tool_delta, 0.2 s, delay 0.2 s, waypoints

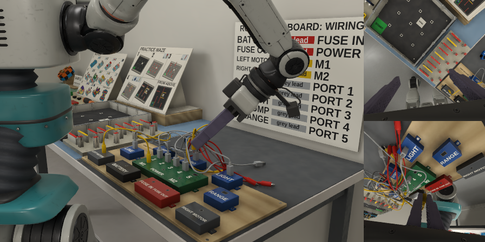R 38 230 714, -65 72 25, -32 4 -95, 10. L -353 33 1165, 0 100 0, 100 0 -4, 128. Base. Camera 364, 0 25 97, 100 0 0

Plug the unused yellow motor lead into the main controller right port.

R494500535529499535490 L499499500 B500500500
